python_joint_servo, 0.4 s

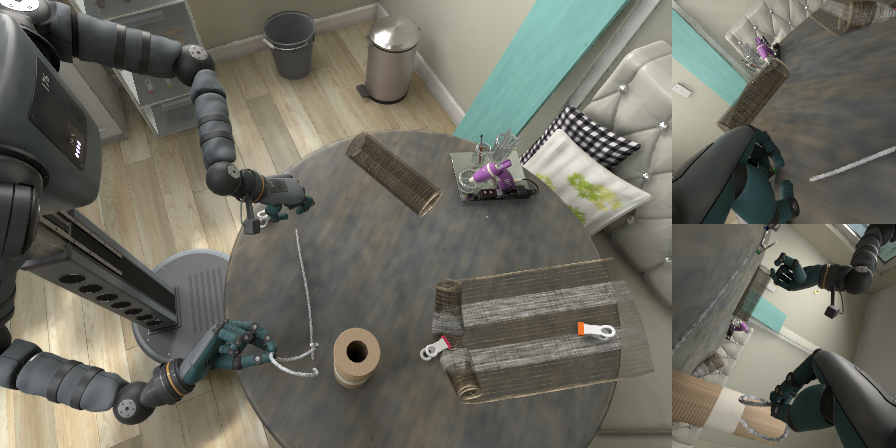R joints -42 14 38 108 -40 48 -8, 330 -371 922, 93 -37 -3, 36 91 19, 0, tips 15 36 126, 24 48 125, 7 51 126, -10 43 56, -22 41 51. L joints 62 4 -97 90 24 -89 101, 423 -70 817, 2 1 -100, -99 -13 -2, 9, tips 17 -30 106, 18 -64 108, 6 -44 74, -10 -41 66, -21 -39 59. Torso joints 748. Camera 413 -503 1595, 12 44 -89, 97 -26 0
right.servo_j([-0.725, 0.236, 0.667, 1.884, -0.699, 0.831, -0.143])
right.gripper.move(0.000)
right.move_thumb(0.015, 0.036, 0.126)
right.move_index(0.024, 0.048, 0.125)
right.move_middle(0.007, 0.051, 0.126)
right.move_ring(-0.010, 0.043, 0.056)
right.move_little(-0.022, 0.041, 0.051)
left.servo_j([1.074, 0.065, -1.700, 1.576, 0.412, -1.548, 1.760])
left.gripper.move(0.009)
left.move_thumb(0.017, -0.030, 0.106)
left.move_index(0.018, -0.064, 0.108)
left.move_middle(0.006, -0.044, 0.074)
left.move_ring(-0.010, -0.041, 0.066)
left.move_little(-0.021, -0.039, 0.059)
torso.move(0.748)

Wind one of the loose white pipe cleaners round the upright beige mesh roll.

right.servo_j([-0.704, 0.249, 0.686, 1.839, -0.701, 0.898, -0.206])
right.move_thumb(0.016, 0.054, 0.119)
right.move_index(0.022, 0.041, 0.123)
right.move_middle(0.005, 0.044, 0.122)
right.move_little(-0.021, 0.041, 0.051)
left.servo_j([1.065, 0.066, -1.692, 1.573, 0.416, -1.548, 1.772])
left.move_thumb(0.018, -0.030, 0.106)
left.move_little(-0.021, -0.040, 0.059)
